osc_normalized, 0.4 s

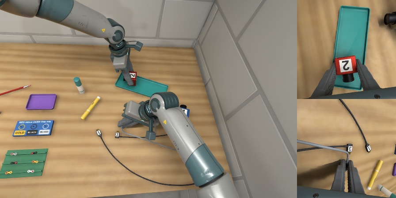R 547 232 21, -32 42 -85, -52 67 53, 7. L 730 378 37, 18 -19 -96, -74 -67 -1, 49. Camera 397 19 660, 43 30 -85, 70 -71 10

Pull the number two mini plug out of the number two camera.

[-0.004, -0.003, 0.000, 0.000, 0.000, 0.000, 1.00, 0.000, 0.000, 0.000, 0.000, 0.000, 0.000, 0.38]
